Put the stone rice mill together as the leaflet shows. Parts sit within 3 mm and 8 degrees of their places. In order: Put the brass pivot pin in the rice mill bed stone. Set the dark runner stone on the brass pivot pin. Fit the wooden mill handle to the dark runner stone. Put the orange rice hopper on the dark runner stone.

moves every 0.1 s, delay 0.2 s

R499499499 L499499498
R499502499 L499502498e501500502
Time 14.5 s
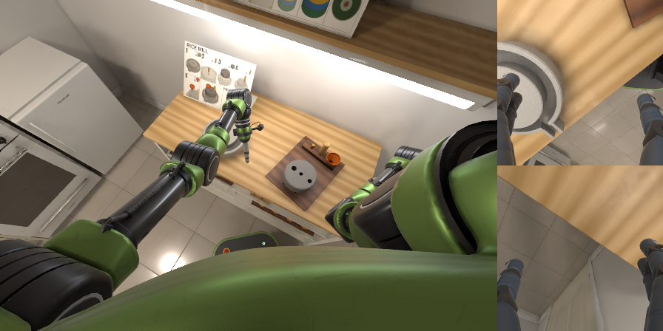C566 R644713312500600500480500598126t500425646i512574647m488574647e573650275 L495702367500600500520500402126t500575645i512426647m488426647e466620306

R499509499e501509501 L499508498e501507502
R499516499e501517501 L499516498e500515502
R499521499e501522501 L499521499e500521502
R500519499e501521501 L499520499e500520502
R500513499 L499513499
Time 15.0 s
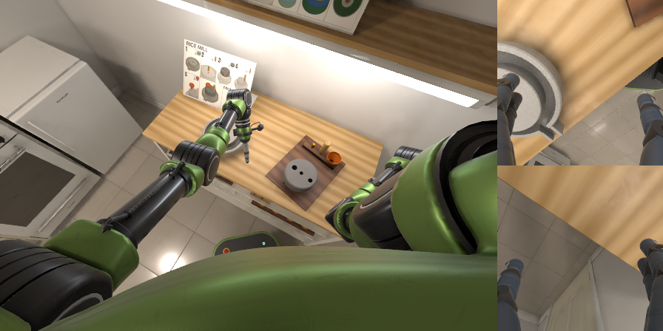C566 R644714312500600500480500598126t500425646i512574647m488574647e573650275 L495702367500600500520500402126t500575645i512426647m488426647e466620306

hold
R499501498
hold
hold
hold
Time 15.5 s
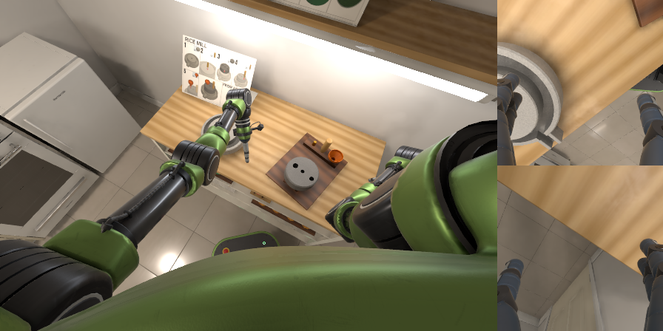C566 R644713312500600500480500598126t500425646i512574647m488574647e573650275 L495702367500600500520500402126t500575645i512426647m488426647e466619306

hold
R499499502501500500500t500507500i500493500m500493500 L499500498500495497500t500492500i500508500m500508500
R499498506502501500500t500512500i500488500m500488500 L498501497500489494500t500488500i500512500m500512500
R498496513504502500500t500511500i500489500m500489500 L495501495499484491500t500489500i500511500m500511500
R497495521507503500500t500511499i500490499m500490499 L492500494499481490500t500489500i500511500m500511500
R495492533510505501500t500511500i500489500m500489500 L487499492499479490500t500489500i500511500m500511500
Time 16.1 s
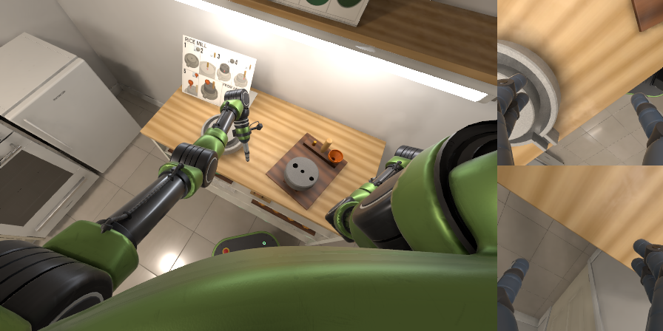C566 R643713314500600501481499598110t500436646i512563647m488563647e573650276 L495703367505600500529498404110t500564646i512437647m488437647e463623304

R494489544513506501500t500511500i500489500m500489500 L483498491500478491500t500489500i500511500m500511500
R491486554516508502500t500512500i500488500m500488500 L477496489500477491500t500489500i500511500m500511500
R489485559517510502500t500511500i500489500m500489500 L473495488501478490500t500489500i500511500m500511500
R487482563518511503500t500511500i500489500m500489500 L468496486501478490500t500489500i500511500m500511500
R485481564519512503500t500511500i500488500m500488500 L466498485501478489500t500489500i500511500m500511500
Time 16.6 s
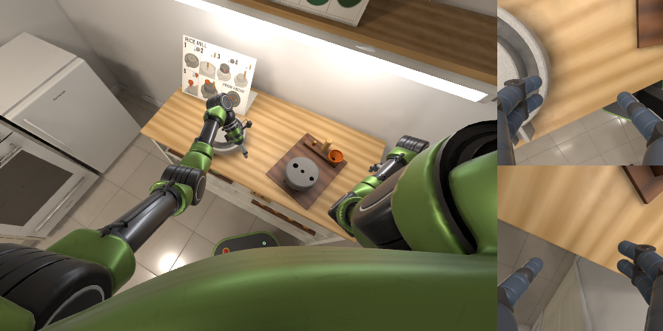C566 R642710330499599517489483598080t500451646i512548647m488548647e575649279 L489702364516599502553493416081t500550646i512451647m488451647e456632295

R483480563519514503500t500512500i500488500m500488500 L465501485501479489500t500493500i500506500m500506500
R481480561518516503500t500512500i500488500m500488500 L465503484501479488500t500494499i500505499m500505499
R481480559517517503500t500505500i500496500m500496500 L466506483501479488500t500497500i500503500m500503500
R481481556516518503500t500507498i500494499m500494499 L467509481500479488500t500494499i500504499m500504499
R481482552515519502500t500504500i500496500m500496500 L470512480500480489500t500486497i500511498m500511498
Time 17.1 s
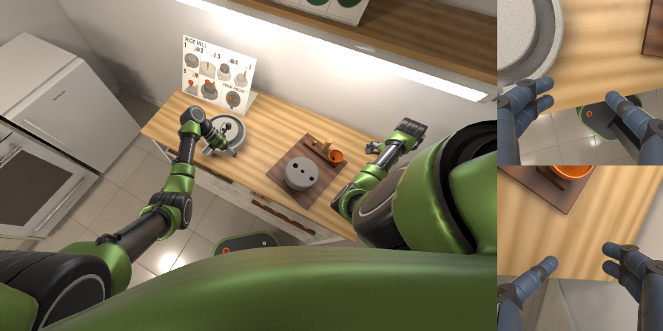C566 R635702359503591542510458590045t500469646i512531647m488531647e577646287 L475702358531594511576483437055t500536645i512464646m488464646e444645277

R481484548514520502500t500506499i500496499m500496499 L473514481500481490500t500497500i500502500m500502500
R481484545512521502500t500513497i500490498m500490498 L479512483500484492500t500503501
R481485543511521503500t500502500i500497500m500497500 L485509487500488494500
R479486542509522504500t500507498i500493499m500493499 L492506492
R477488542507522505500t500494502i500503501m500503501 L496503496
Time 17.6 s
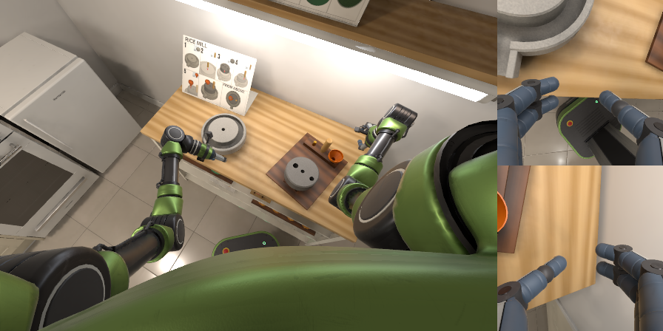C566 R628695379514582556535443574026t500479644i512523645m488523645e576645291 L466707352539590520586472457048t500533645i512467646m488467646e440650263

R471489541504522507500
R467491539501521509500
R461495532497520512500
R459499525494518513500
R457503515490516514500 L499499498
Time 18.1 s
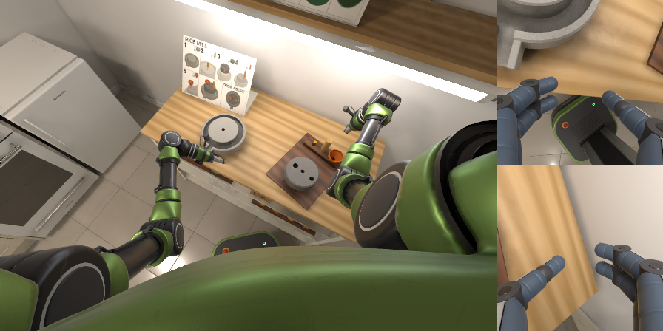C566 R617692396523581553561445557034t500474645i512525646m488525646e574642300 L465708351540589521587471460050t500534646i512467646m488467646e440650262

R458507507488515514500
R459510499486513514500
R461512493485512514500
R463513488484512513500
R464514483483512512500
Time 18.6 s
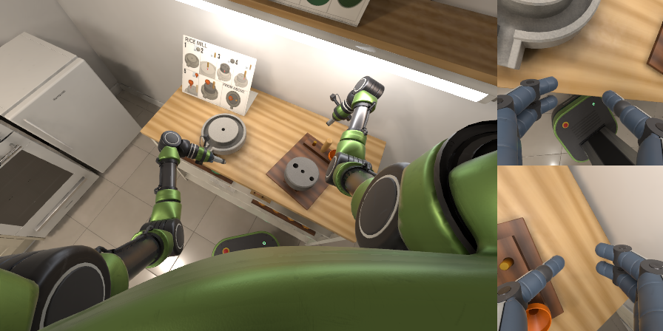C566 R602695399517591536579465550034t500474646i512525646m488525646e573638307 L465708351540589521587471460050t500534646i512467646m488467646e440650261

R466514479482511512500
R468514477482510511500
R473512478484509509500
R479509480486507507500
R485506485490505505500
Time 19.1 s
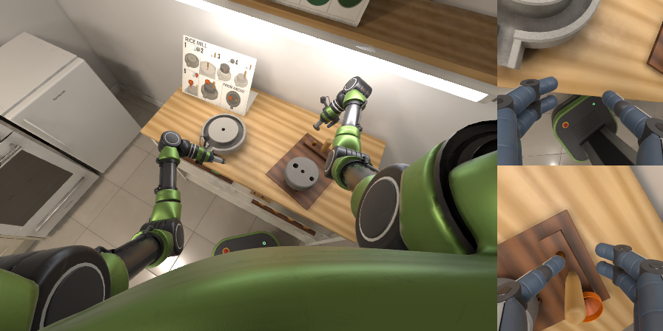C566 R587702391504599509591492541034t500474646i512525646m488525646e571635311 L465708351540589521587471460050t500534646i512467646m488467646e440651261

R490503490494503503500
hold
hold
hold
hold
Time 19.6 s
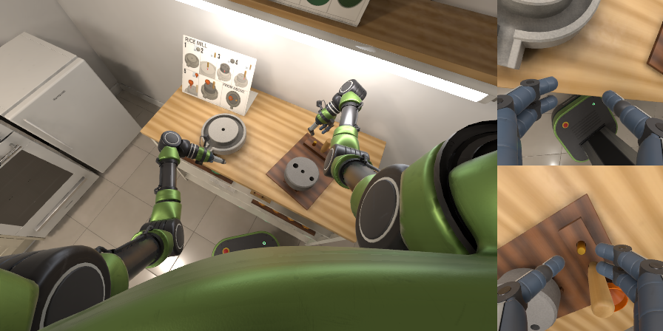C566 R583703387500600500593500537034t500474646i512525646m488525646e571635312 L465708351540589521587471460050t500534646i512467646m488467646e440651261

hold
hold
hold
R499498498 L499499498
R499498497
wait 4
R500505497t500505500i500496500m500496500
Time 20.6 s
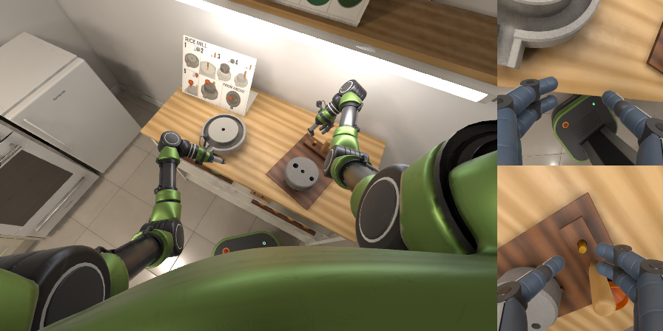C566 R582703386500600500593500537034t500474646i512525646m488525646e571635312 L465708351540589521587471460050t500534646i512467646m488467646e440651261

R501513495
R502525491t500505500i500495500m500495500
R503533488t500501500i500499500m500499500
R503536489t500505498i500497499m500497499
R502533491t500501500i500499500m500499500
R501525495500501500500t500504499i500497500m500497500
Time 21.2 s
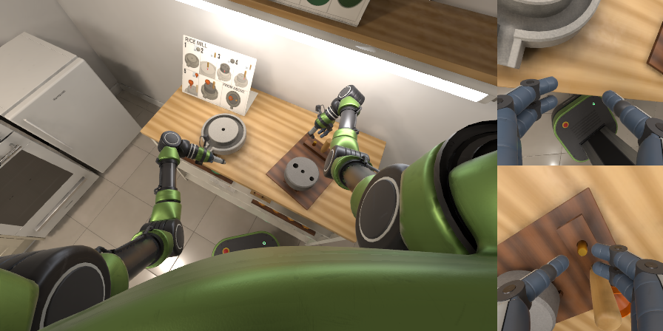C566 R583712384500600500593500537025t500479645i512521646m488521646e571635311 L465708351540589521587471460050t500534646i512467646m488467646e440651261

R500518497t500504499i500497499m500497499
R500510498t500499501i500499501m500499501
hold
Rt500497501i500501501m500501501
Rt500504500i500496500m500496500
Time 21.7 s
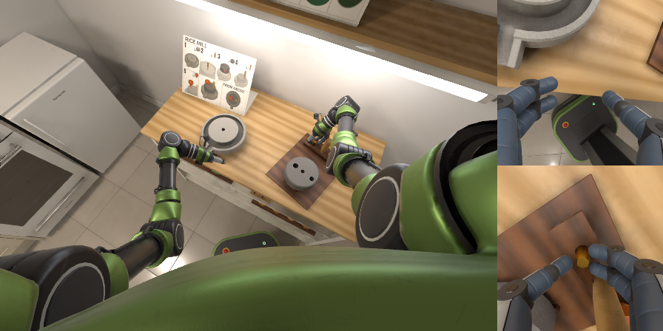C566 R584721383500600499593500536018t500483644i512518646m488518646e572634313 L465708351540589521587471460050t500534646i512467646m488467646e440651261

Rt500505500i500494500m500494500
Rt500505500
Rt500505500i500494500m500494500
Rt500505500i500494500m500494500
Rt500505500i500497500m500494500
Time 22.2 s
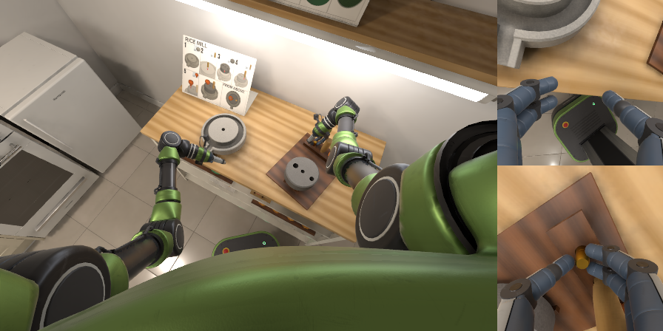C566 R584721383500600500593500536010t500486646i512513647m488513647e572634313 L465708351540589521587471460050t500534646i512467646m488467646e440651261

Rt500502499i500497499m500498499
Rt500505497i500495497m500496497
hold
Rt500504498i500496498m500498498
hold
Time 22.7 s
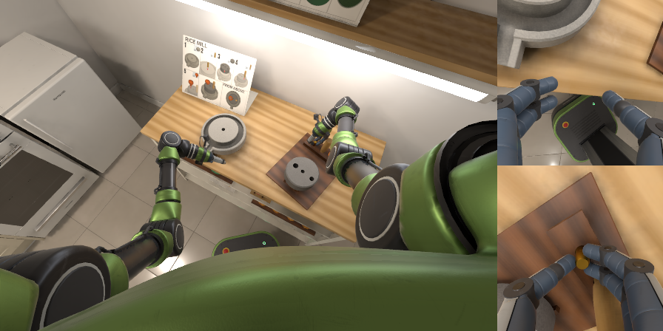C566 R584721383500600500593500536006t500488645i512511647m488510647e572634313 L465708351540589521587471460050t500534646i512467646m488467646e440651261

R499498499m500498500
hold
hold
R499491499
R499483499m500497499
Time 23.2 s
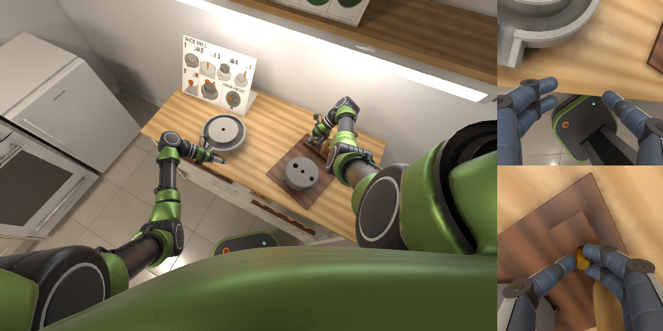C566 R584721383500600500593500536006t500488645i512512647m488511647e572634313 L465708351540589521587471460050t500534646i512467646m488467646e440651261

R498469500
R496458502
R489453507500503500500t500504498m500496498
R480456513500505500500t500505498i500495498
R469465523500508500500
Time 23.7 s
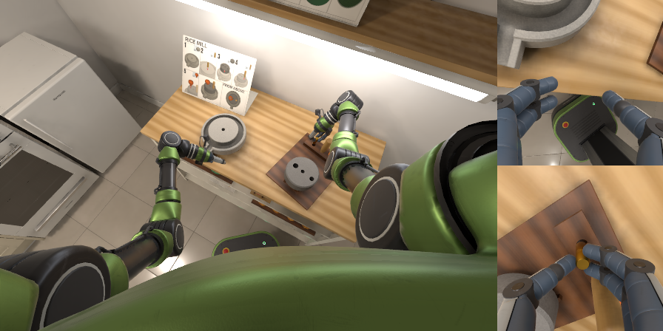C566 R583709384500600500594500535006t500488645i512512647m488511647e571636310 L465708351540589521587471460050t500534646i512467646m488467646e440651261

R458475530500511500500
R447483532500514500500
R438488529500517500500
R432490523500518501500
R430490517501518501500
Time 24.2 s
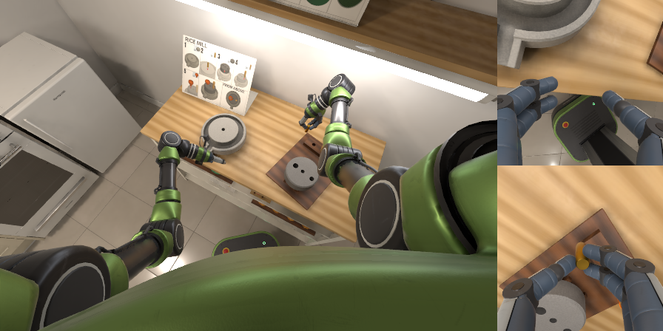C566 R566700395501600499598500520006t500488645i512511647m488510646e564634314 L465708351540589521587471460050t500534646i512467646m488467646e440651261

R428491511501518501500
R427491507501519500500
R426492504501519500500
R426492502500519501500
R426491500501518501500
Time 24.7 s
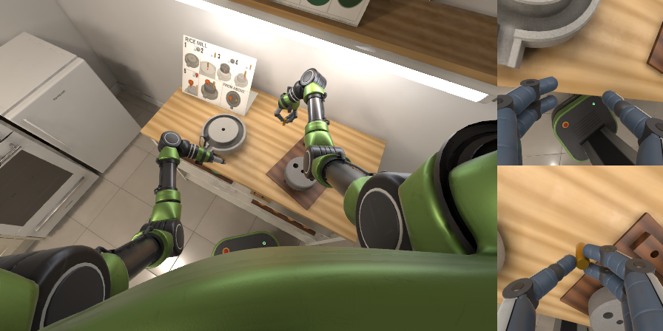C566 R537696400501600499600499494006t500488645i512511647m488510646e553637313 L465708351540589521587471460050t500534646i512467646m488467646e440651261

R426491499501518501500
R426492498501518500500
R426492498501518500500
R426492498500518501500
R426493498501518501500
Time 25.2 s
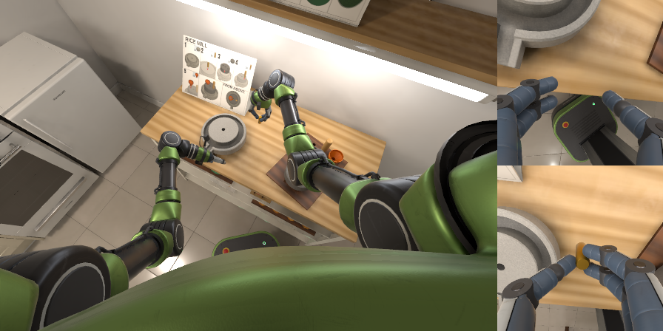C566 R508694401501600499595499469006t500488645i512511647m488510646e542637310 L465708351540589521587471460050t500534646i512467646m488467646e440651261

R427497498501519501500
R428502498501518500500
R434512497501517500500
R443520498501514500500
R460526498501510501500
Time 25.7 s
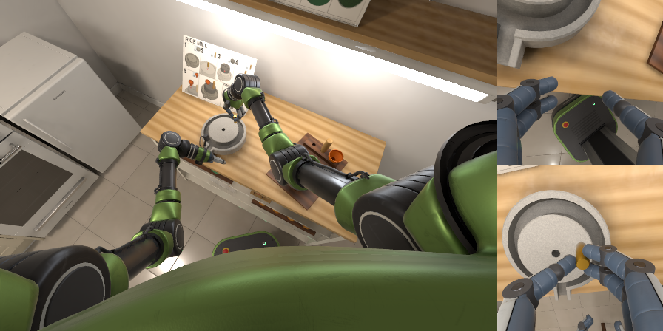C566 R478694401500600499584499446006t500488645i512511647m488510646e528633312 L465708351540589521587471460050t500534646i512467646m488467646e441651261

R475527498501506501500
R488522498
R496515498
hold
hold
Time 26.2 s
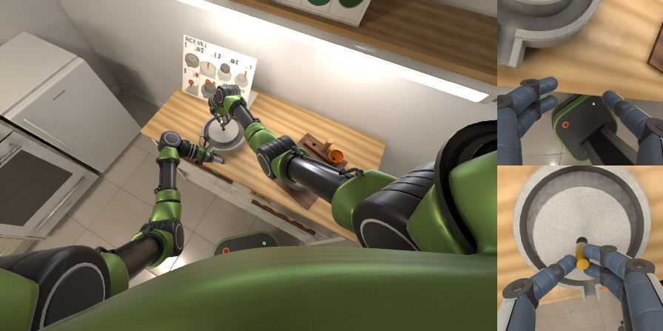C566 R467703400500600500579500438006t500488645i512511647m488510646e522629315 L465708351540589521587471460050t500534646i512467646m488467646e441651261

hold
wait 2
R501499499
R501500499499501499500
R502502499
R502504499498501498500
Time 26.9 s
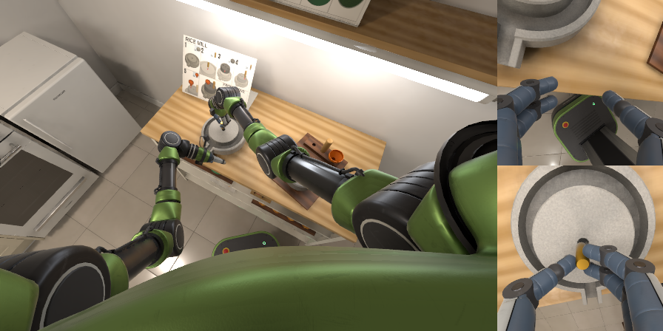C566 R467705400500600500578500438006t500488645i512511647m488510646e522628315 L465708351540589521587471460050t500534646i512467646m488467646e441651261

R502505498
R502505499
R501505498
R501506498
R501506498
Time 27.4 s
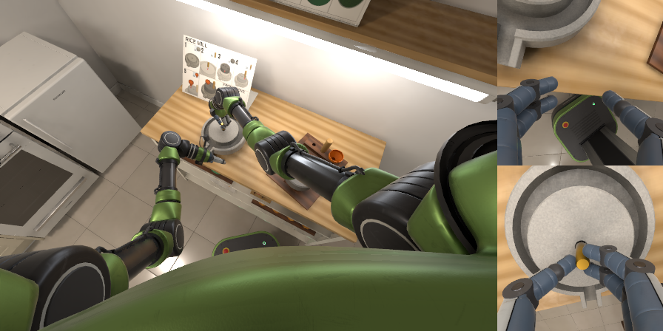C566 R468707400502600498578497437006t500488645i512511647m488510646e521626317 L465708351540589521587471460050t500534646i512467646m488467646e441651261

R501506499
R501505499
R501505499
R501505499
R501505498
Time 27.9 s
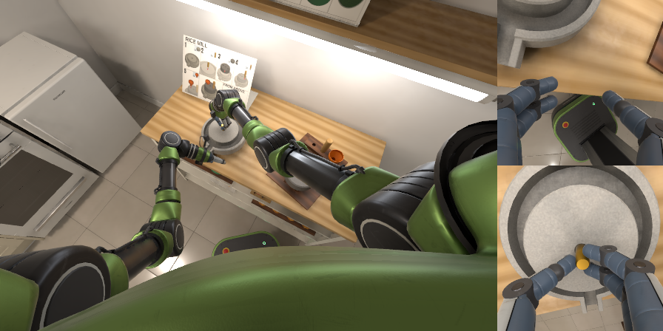C566 R468710400502600498578497437006t500488645i512511647m488510646e520624318 L465708351540589521587471460050t500534646i512467646m488467646e441651261

R501506498
R501506498
R501505498
R501504499
hold
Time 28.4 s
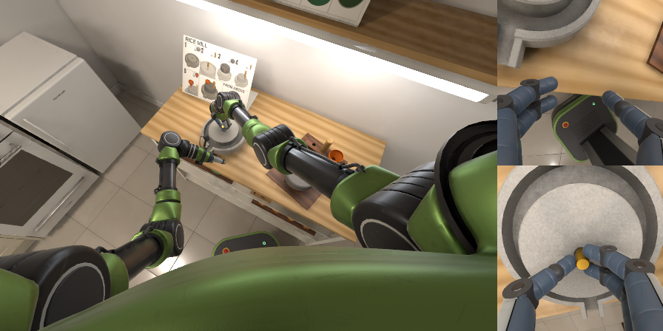C566 R468713400502600498578497437006t500488645i512511647m488510646e519622320 L465708351540589521587471460050t500534646i512467646m488467646e441651261

hold
hold
hold
Rt500504499m500497499
Rt500501500i500498500m500499500
Rt500499500i500501500m500501500
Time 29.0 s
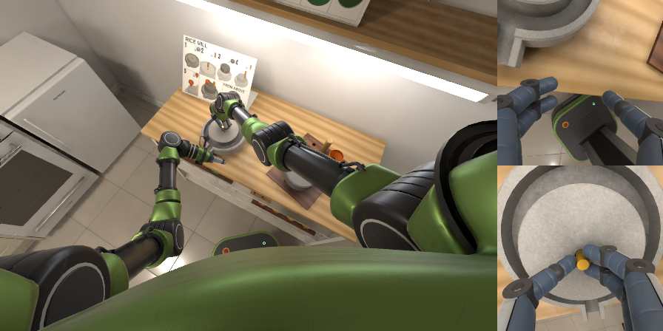C566 R468714401502600498578497437006t500488645i512511647m488511646e518621321 L465708351540589521587471460050t500534646i512467646m488467646e441651261

Rt500498500i500502500m500502500
Rt500497500i500503500m500503500
Rt500496500i500504500m500504500
Rt500494500i500506500m500507500
Rt500496500
hold
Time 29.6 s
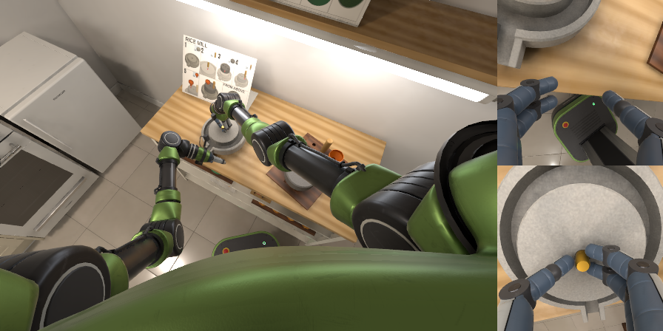C566 R468714400502600498578497437016t500483645i512516647m488515646e518621321 L465708351540589521587471460050t500534646i512467646m488467646e441651261

hold
Rt500499500
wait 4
R502498497
hold
hold
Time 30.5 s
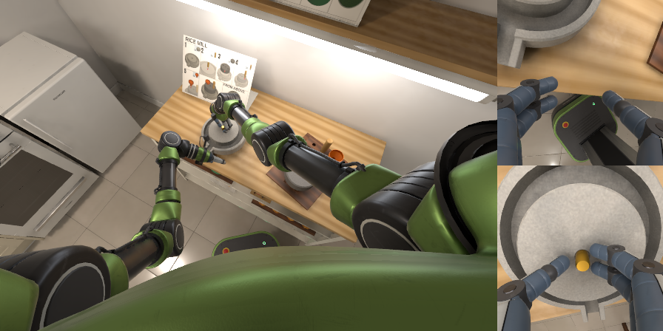C566 R468714400502600498578497437022t500480645i512519647m488519646e518621321 L465708351540589521587471460050t500534646i512467646m488467646e441651261

hold
hold
R501492499
R501485498t500495500i500505500m500505500
R501474498t500487500i500513500m500513500
R501467498t500487500i500513500m500513500
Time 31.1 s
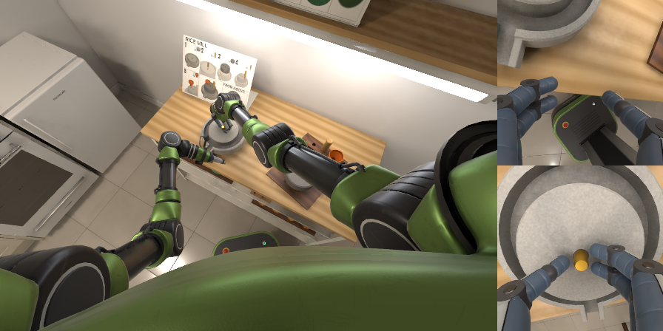C566 R468713400502600498578497437022t500480645i512519647m488519646e519622320 L465708351540589521587471460050t500534646i512467646m488467646e441651261

R501469498
R501476498
R501485499
R501492499
hold
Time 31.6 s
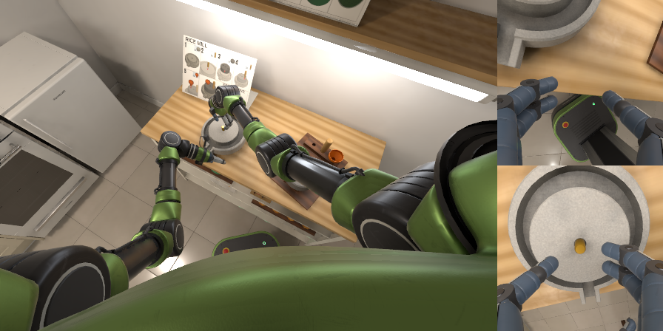C566 R468702400502600498578498437049t500466645i512533647m488533646e521628315 L465708351540589521587471460050t500534646i512467646m488467646e441651261

hold
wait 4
R500500499
hold
hold
hold
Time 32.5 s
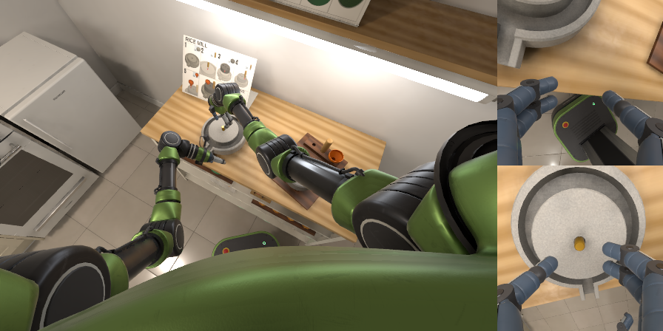C566 R468701400502600498578497437050t500466645i512533647m488533646e522628315 L465708351540589521587471460050t500534646i512467646m488467646e441651261

R501499499 B499499500
B495493500
B486482500
B476471501
B469462501
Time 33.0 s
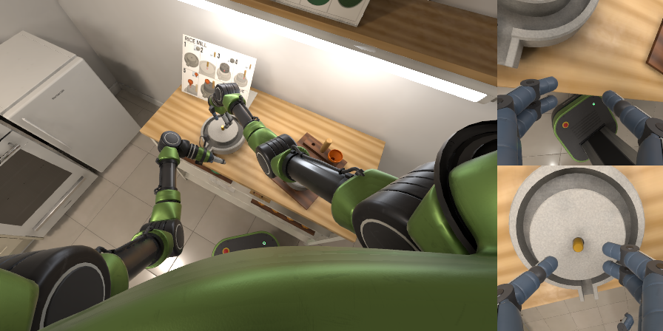C566 R469702399503600498578497437050t500466645i512533647m488533646e525628314 L466708350540589521587470460050t500534646i512467646m488467646e444651260

B466458500
B467458500
B471463501
B478473501
B488485500
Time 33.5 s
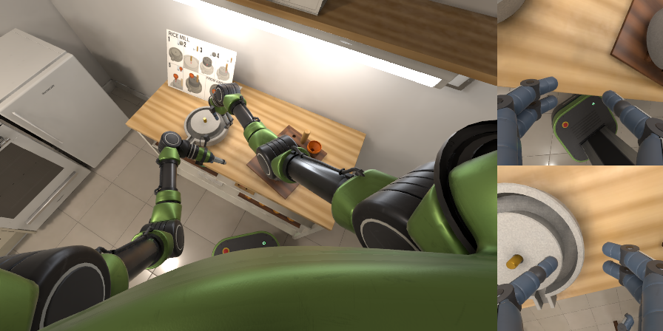C566 R467701401501600498578498437050t500466645i512533647m488533646e519628317 L464707351539590521587472460050t500534646i512467646m488467646e438651263

hold
hold
hold
hold
hold
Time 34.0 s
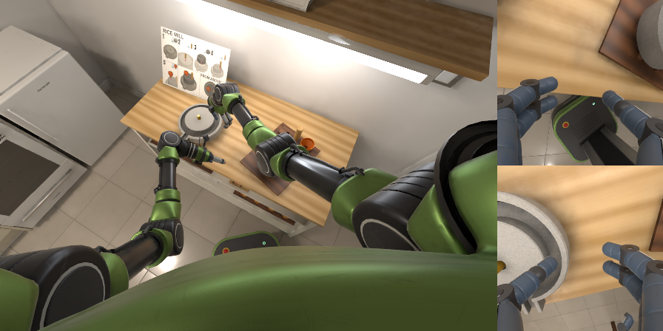C566 R468702400502600498578497437050t500466645i512533647m488533646e523627315 L465708351540589521587470460050t500534646i512467646m488467646e442650261

hold
hold
hold
hold
hold
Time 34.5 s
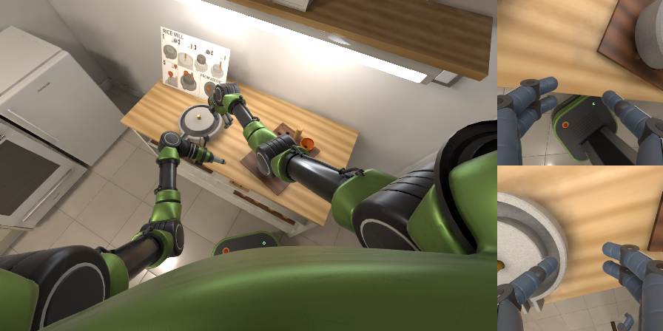C566 R468701400502600498578497437050t500466645i512533647m488533646e521628316 L465708351540589521587471460050t500534646i512467646m488467646e440651262

hold
hold
hold
R504499497
R506499496501499501500
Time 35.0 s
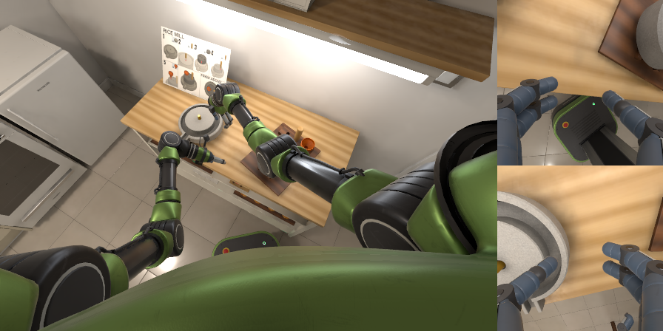C566 R468701400502600498578497437050t500466645i512533647m488533646e522628315 L465708351540589521587471460050t500534646i512467646m488467646e441651261

R509499495502498501500
R511499493502498502500
R519498489503496503500
R528499484504494505500
R540499477506492507500
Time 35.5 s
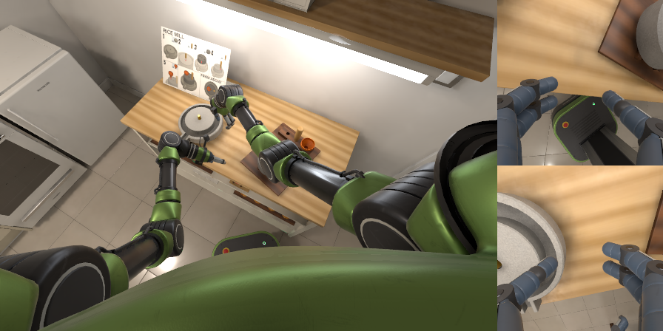C566 R472701398500600500579500439050t500466645i512533647m488533646e525633311 L465708351540589521587471460050t500534646i512467646m488467646e441651261

R549499472508490509500
R557498467509488511500
R561498465509487512500
R563498464509487512500 L504499500
R563498464508486512500 L507499501499499499500
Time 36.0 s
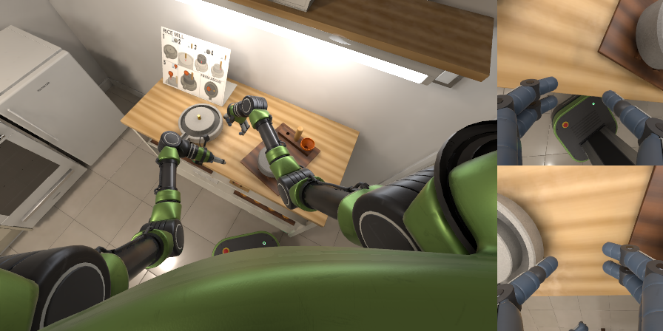C566 R490701388487599510586516452050t500466645i512533647m488533646e541647292 L465708351540589521587471460050t500534646i512467646m488467646e441651261

R564499464508486513500 L514499502497499498500
R564499465507486513500 L522499503495498497500
R564499465507486514500 L534499505493497495500
R563498465507486514500 L545499507491496493500
R563499465506486514500 L556499509489495491500
